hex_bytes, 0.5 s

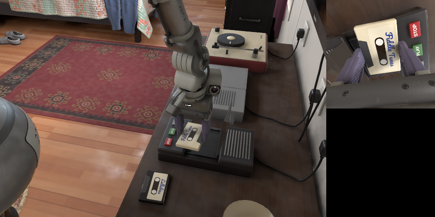R 76 548 617, 7 100 -3, -91 8 40, 63. Camera 645, -1 60 80, 100 1 0

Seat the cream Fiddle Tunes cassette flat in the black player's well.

68D75082080D7E76F55CC
